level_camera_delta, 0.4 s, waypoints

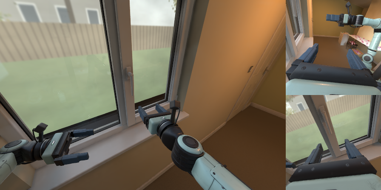R 28 287 364, -37 10 92, 93 11 36, 72. L -210 368 257, 98 7 21, 21 -1 -98, 94. Camera 1643, 0 51 86, 100 0 0

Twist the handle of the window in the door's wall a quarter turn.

R423480599503516488500 L500500500500500500500
